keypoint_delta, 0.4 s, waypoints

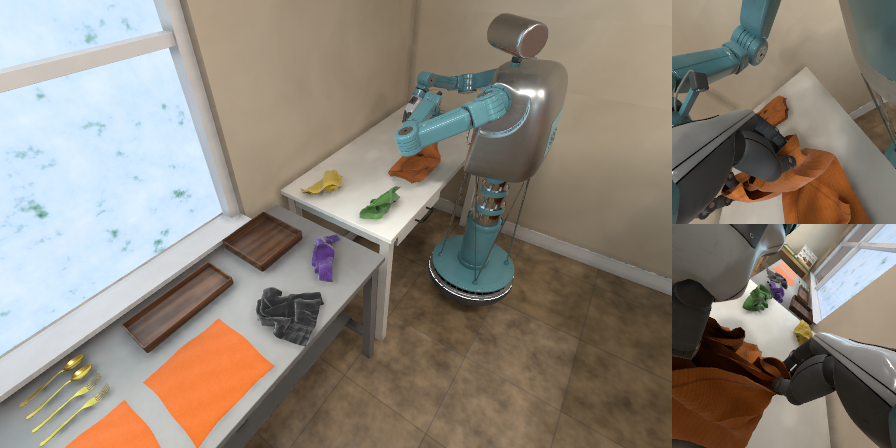R 337 768 1635, 0 100 0, -76 0 -65, 0, tips 17 44 122, 21 58 125, 4 50 122. L 441 768 1555, 3 100 6, -40 6 -91, 0, tips 16 -42 122, 21 -57 125, 4 -54 124. Base. Camera 1759, -3 65 76, 100 4 0

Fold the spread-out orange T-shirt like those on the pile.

R475519461500499501500499500t504532481i498473487m501493496 L474518458505500511506498511t504468481i499525488m501510495
